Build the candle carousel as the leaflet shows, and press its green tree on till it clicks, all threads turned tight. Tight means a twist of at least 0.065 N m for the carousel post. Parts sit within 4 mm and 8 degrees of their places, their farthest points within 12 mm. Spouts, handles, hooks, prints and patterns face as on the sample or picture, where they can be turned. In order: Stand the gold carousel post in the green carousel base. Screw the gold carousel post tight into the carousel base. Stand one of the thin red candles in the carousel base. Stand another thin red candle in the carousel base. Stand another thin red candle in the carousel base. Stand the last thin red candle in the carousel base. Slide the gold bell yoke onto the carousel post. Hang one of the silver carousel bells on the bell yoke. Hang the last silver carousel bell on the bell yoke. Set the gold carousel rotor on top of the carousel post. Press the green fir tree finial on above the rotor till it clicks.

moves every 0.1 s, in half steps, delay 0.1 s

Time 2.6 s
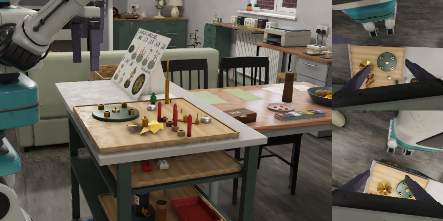C517 R440565565500600500446500584128e462498493 L434553624500600500446500584128e374493668

hold
B500500496
B501500486
B502500473
B502500460
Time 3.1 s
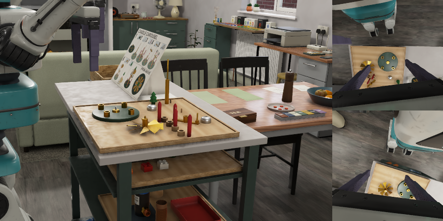C517 R440564563500600500449500586128e461498491 L436553622500600500449500586128e376493668

R500500498 L502500498 B503500449
B503500439
R500500498 B504500432
B504500428
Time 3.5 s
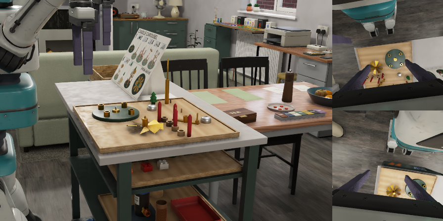C517 R440564551500600500464500593128e450498478 L446553610500600500463500593128e393493666

L500500498 B504499426
B504499426
B504500430
B504500436
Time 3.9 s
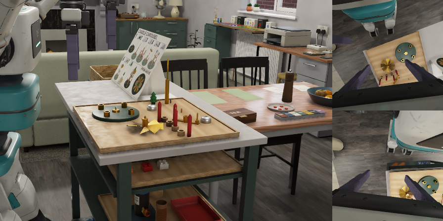C517 R437565534500600500485500599128e431499461 L456553591500600500485500599128e416493657

B503500444
L500500502 B503500454
R500500500 B502500466
B501500480
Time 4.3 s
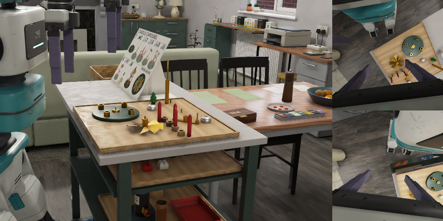C517 R432565523500600500501500600128e413499452 L461553576500600500501500600128e433493647

hold
R500500502 L500500502
hold
hold
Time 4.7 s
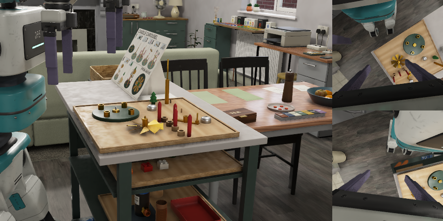C517 R432565522500600500504500600128e410498450 L461553575500600500503500600128e436493645

L500500500
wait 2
L507502517
L513506535500496500500
L523510560500490500500
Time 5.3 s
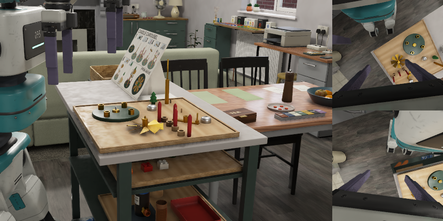C517 R432565522500600500504500600128e410498451 L462553576500600500503500600128e436494647

L530514579500482500500
L532514581500472500500e482516555
L530512575500468500500e478510546
L529510568500466500500
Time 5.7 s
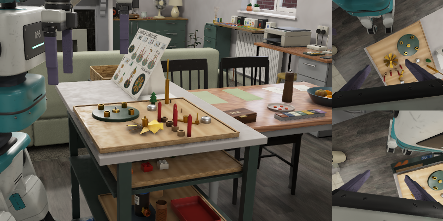C517 R432565523500600500504500600128e410498450 L468556591500600499490501599128e434498658

L527510566502464500500
L525512566502464500500
L525510564502464500460
L525510564500466500460e482510529
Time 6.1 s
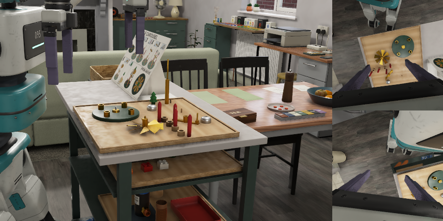C517 R432565522500600500504500600128e410498450 L474558606500600500464500593128e430501667

L527512564500466500460
L527510564502466500500
L525510564502464500460
L525512564500464498460
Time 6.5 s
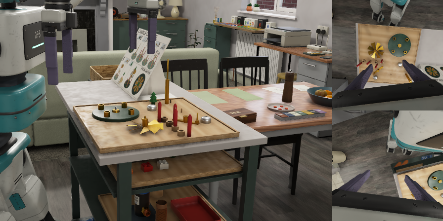C517 R432565522500600500504500600128e410498450 L480560620499600500440500580099e427504673

L525512564500466498460
L525510564502466500468e489508513
L525512564502464500500e491506511
L527512564502464500500e493510512
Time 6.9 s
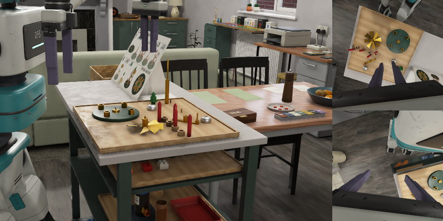C517 R432565522500600500504500600128e410499450 L485563634500600500421500561028e425507677

L525512564500466500500e497510510
L525512564500466500500
L527512564502466498500
L529514568502464498500
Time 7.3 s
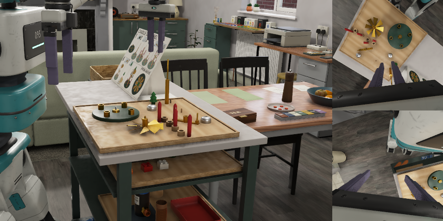C517 R432564522500600500504500600128e410498450 L491565648499600499408500538028e424509680

L529516572500466500500
L530518577500472500500
L530518577502480500500
L525516560502488498500
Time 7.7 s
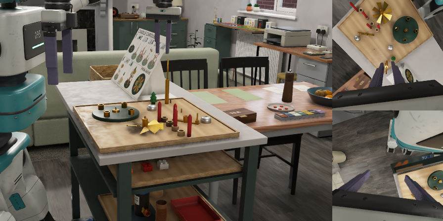C517 R432565522500600500504500600128e410498450 L498569664499600499401500514028e425513681

L517512539
L508508523
L505506510
hold
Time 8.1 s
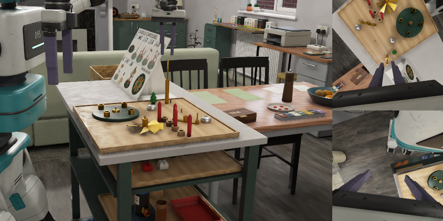C517 R432565522500600500504500600128e410498450 L502572674500600500400500509028e428515680

hold
L500500500
hold
hold
L502514502
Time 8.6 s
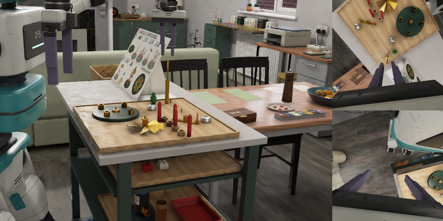C517 R432565522500600500504500600128e410498451 L502572674500600500400500509028e428515680

L504534502
L504560502500500502500
L502580502
L500596500e498548520
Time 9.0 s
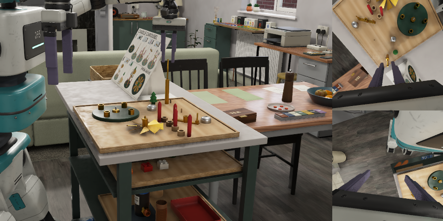C517 R432565522500600500504500600128e410498451 L503582675499600500400499509028e428518681

L498598500e498552520
L500582500
L500560500
L500540500
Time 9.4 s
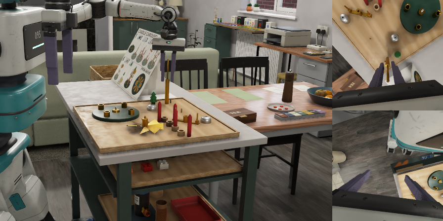C517 R432565522500600500504500600128e410499450 L503601675499600500400499509028e429527684

L500526500
L500512500
hold
hold
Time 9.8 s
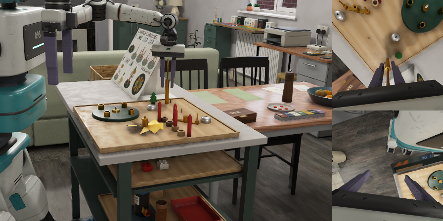C517 R432565522500600500504500600128e410499451 L503606675499600500400499509028e429530685

L500500500500500500473
hold
hold
hold
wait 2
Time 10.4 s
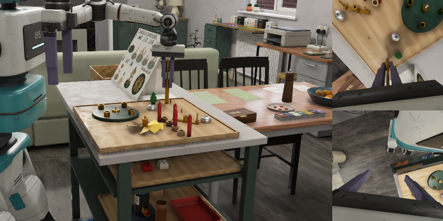C517 R432565522500600500504500600128e410499451 L503606675499600500400499509016e429530685

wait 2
L500482500
L498462498500498500500
L493440489500492500500
L481430481500486500500
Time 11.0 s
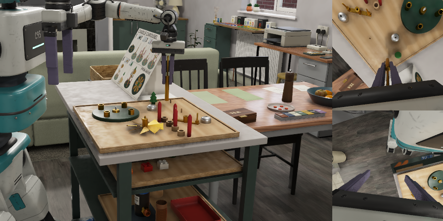C517 R432565522500600500504500600128e410499451 L502601675499600500400499507016e428529685

L466438469500478500500
L453456460500468500500
L447474454500464500500
L448484452498464500500e469490516
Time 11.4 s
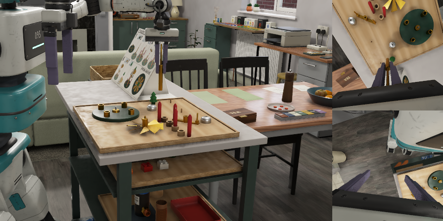C517 R432565522500600500504500600128e410499451 L494589667500600501401500488016e423525688

L446490452498464502500
L446494450498464502500
L446500450500464502500
L446502450500464502500
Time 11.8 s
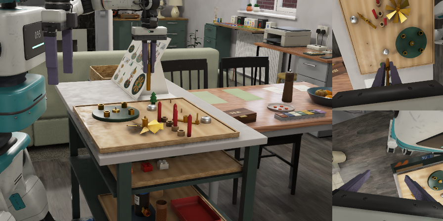C517 R432565522500600500504500600128e410498451 L482587657500600500408500462016e416524691

L444504450498464502500
L446506450498464500500
L446508452500464500500
L446510450500464502500
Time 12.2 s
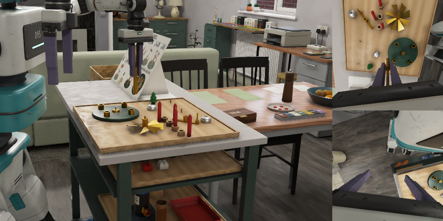C517 R432565522500600500504500600128e410498451 L470589646500600500421500438016e412525693

L442514447498468502500e494494500
L442516447498472502500
L451514458500482500500
L468512469
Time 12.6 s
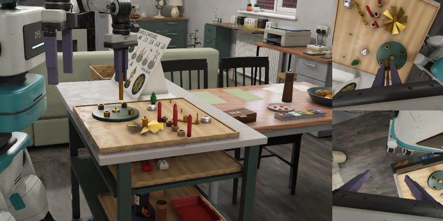C517 R432565522500600500504500600128e410498451 L458592635499600500437499422016e411524694

L483508483
L493506491498500502500
hold
L498500500
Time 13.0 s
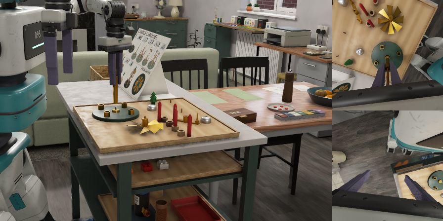C517 R432565522500600500504500600128e410498451 L454594631499600499438499422016e411524693

hold
hold
hold
L502508500
L502516500502500498500
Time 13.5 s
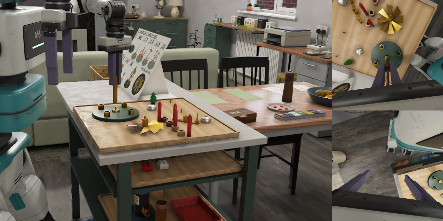C517 R432565522500600500504500600128e410498451 L454594632499600499438499422016e411524694

L502518502
L500518500
L500518500
L500516500500506500500
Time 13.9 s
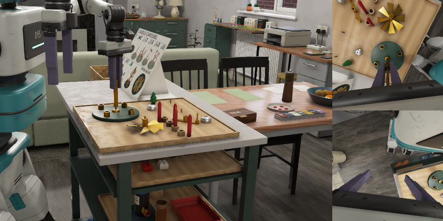C517 R432565522500600500504500600128e410498451 L454598632500600500438500422016e412525693

L500508500500544500500
L498502500500586500500
L498502500500604500500
L498502500500608500500
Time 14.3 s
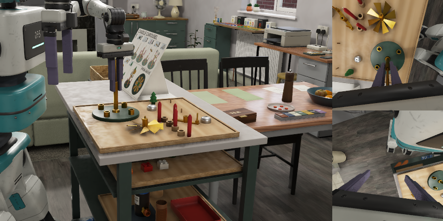C517 R432565522500600500504500600128e410498450 L454600632500600500416500445016e413527694

L498502500500610500500
L498502500500610500500
L498502500500608500500e500502500
L498502500500608500500
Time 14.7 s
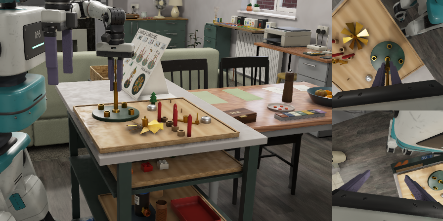C517 R432565522500600500504500600128e410498450 L454600632500600500403500524016e413529694

L498502500500608500500
L498502500500608500500
L498502500500608500500e500502500
L498502500500608500500
